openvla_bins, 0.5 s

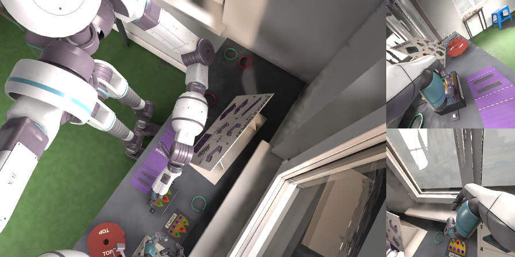R -74 392 1047, 38 -38 84, 85 51 -15, 12, tips 24 35 133, 26 81 135, 9 54 93. L -145 278 1346, -11 47 88, 46 -76 46, 0, tips 24 -43 133, 27 -70 136, 9 -54 84. Camera 1420, -1 -28 -96

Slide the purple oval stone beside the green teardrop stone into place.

128 128 128 128 128 128 25 128 128 128 128 128 128 128 128 128 128 131 119 161 126 131 0 128 129 129 127 127 129 128 128 128
